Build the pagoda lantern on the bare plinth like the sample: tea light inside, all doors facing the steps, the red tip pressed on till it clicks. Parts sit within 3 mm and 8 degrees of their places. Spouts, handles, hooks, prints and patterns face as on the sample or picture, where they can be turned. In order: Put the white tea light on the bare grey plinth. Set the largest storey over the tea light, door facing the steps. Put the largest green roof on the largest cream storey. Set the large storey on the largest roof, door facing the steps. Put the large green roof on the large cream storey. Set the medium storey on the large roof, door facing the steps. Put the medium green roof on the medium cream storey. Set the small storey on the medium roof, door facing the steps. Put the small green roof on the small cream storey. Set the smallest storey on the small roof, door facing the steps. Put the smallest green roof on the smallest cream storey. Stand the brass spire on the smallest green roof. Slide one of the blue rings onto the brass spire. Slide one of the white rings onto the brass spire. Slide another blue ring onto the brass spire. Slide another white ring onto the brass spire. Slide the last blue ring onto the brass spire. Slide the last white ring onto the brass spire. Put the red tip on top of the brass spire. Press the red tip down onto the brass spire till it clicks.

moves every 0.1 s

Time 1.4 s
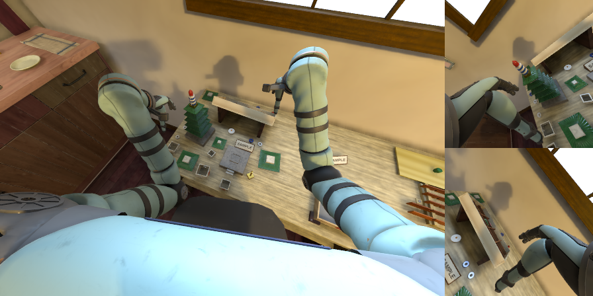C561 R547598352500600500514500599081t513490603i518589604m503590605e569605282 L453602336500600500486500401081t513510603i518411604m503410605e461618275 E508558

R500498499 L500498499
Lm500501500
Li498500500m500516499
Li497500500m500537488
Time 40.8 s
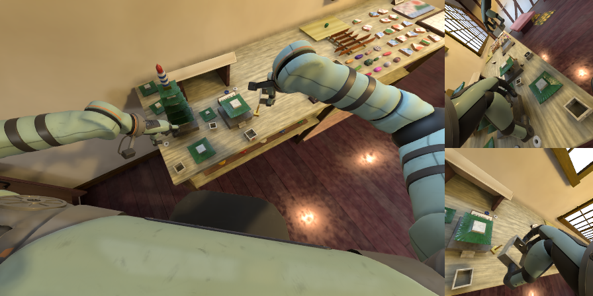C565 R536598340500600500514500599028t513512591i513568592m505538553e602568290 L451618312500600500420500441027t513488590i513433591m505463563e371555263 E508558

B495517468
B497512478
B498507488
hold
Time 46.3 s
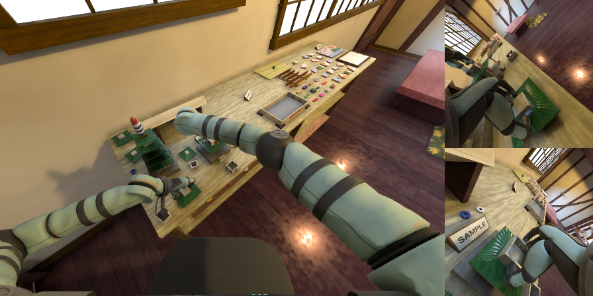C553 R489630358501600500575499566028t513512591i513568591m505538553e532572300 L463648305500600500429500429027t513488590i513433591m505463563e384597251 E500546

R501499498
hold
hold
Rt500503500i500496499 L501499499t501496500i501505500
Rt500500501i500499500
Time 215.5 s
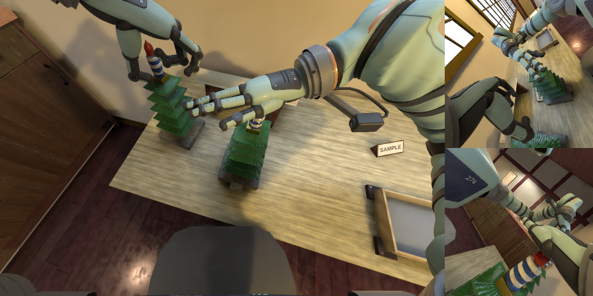C562 R506555288454589493412454487023t547587563i523621581m503626589e609559281 L480542301500600500403500475030t512490591i513431591m505463562e394532282 E500546

R500485498
R499490499
hold
R500499499
hold
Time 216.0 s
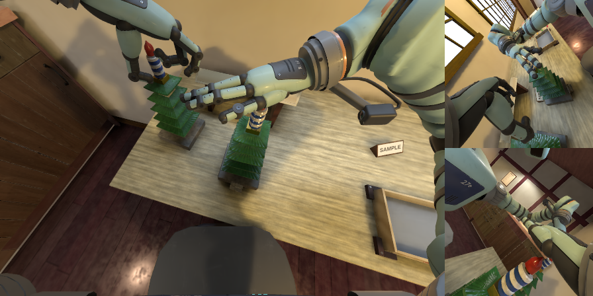C562 R506552288454588493413453487023t547587563i523621581m503626589e609557282 L480542301500600500403500475030t512490591i513431591m505463562e394532282 E500546

hold
hold
R500490499 L490499499
R501481503 L478499499
R503477517501500496500 L467499499
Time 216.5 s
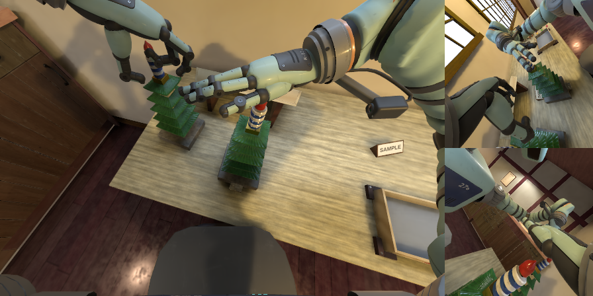C562 R506548289454588493413453487023t547587563i523621581m503626589e608554283 L475542301500600501403500475030t512490591i513431591m505463562e390533279 E500546

R507477531501500492500 L460499499
R509483543501500490500 L464499499
R511493549502500488500 L474499499
R513505550503500487500 L487499499
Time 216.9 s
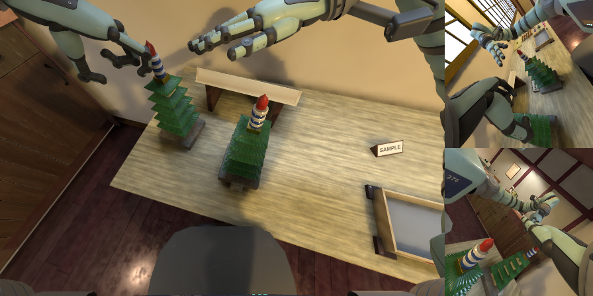C562 R510542307467594494407467486023t547587563i523621581m503626589e603545288 L461542301501600501403501475030t512490591i513431591m505463562e381534268 E500546

R513515549503500486500
R512524546503500486500 L501498499
R510530542503501486500
R509533539503501487500
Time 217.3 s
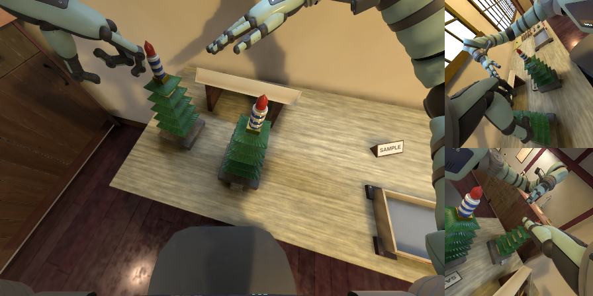C562 R515550325484599496403484485023t547587563i523621581m503626589e594542293 L460542301500600501403500475030t512490591i513431591m505463562e381534267 E500546

R508533536503500488500
R507529529502500491500
R506521520502500495500
R504511510
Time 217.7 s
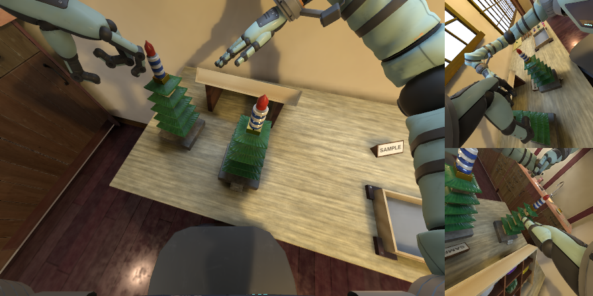C562 R519564340499600499401499484023t547587563i523621581m503626589e588544296 L460542301500600501403500475030t512490591i513431591m505463562e381534267 E500546

R502503502501501499500
hold
hold
hold
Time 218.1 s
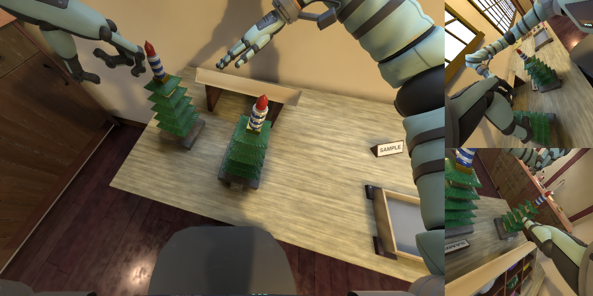C562 R519565341500600500401500485023t547587563i523621581m503626589e587545296 L460542301500600501403500475030t512490591i513431591m505463562e381534267 E500546

hold
R501498500 L501499500
hold
hold
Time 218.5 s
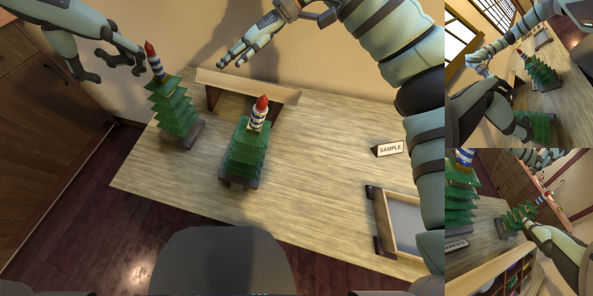C562 R519565342500600500401500485023t547587563i523621581m503626589e587545296 L460542301500600500403500475030t512490591i513431591m505463562e381534267 E500546

hold
hold
hold
R501499499
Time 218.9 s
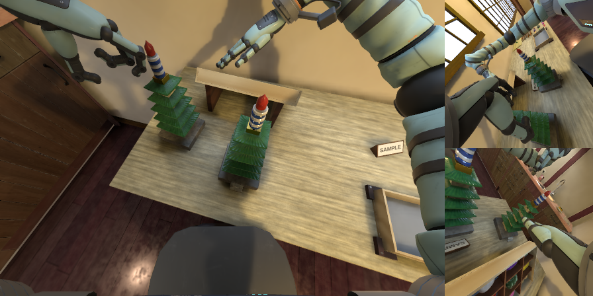C562 R519565342500600500401500485023t547587563i523621581m503626589e587545296 L460542301500600501403500475030t512490591i513431591m505463562e381534267 E500546

hold
hold
hold
hold
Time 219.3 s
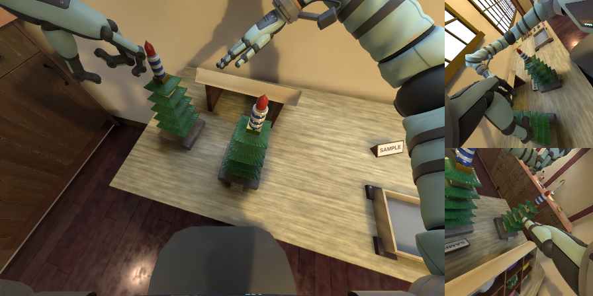C562 R519565342500600500401500485023t547587563i523621581m503626589e587545296 L460542301500600500403500475030t512490591i513431591m505463562e381534267 E500546

done
